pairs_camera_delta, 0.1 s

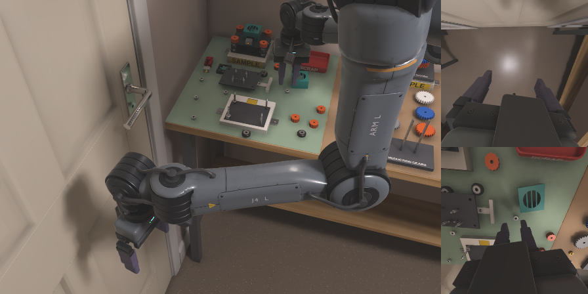R 193 -195 1289, 0 69 72, 100 3 -3, 27. L -145 196 893, 0 69 72, 47 -64 61, 94. Base. Camera 852, 0 -69 -72

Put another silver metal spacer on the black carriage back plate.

R: position x=+3 y=+0 z=+3 rotation rx=+0.3 ry=+0.6 rz=+0.5 | L: position x=+0 y=+0 z=+0
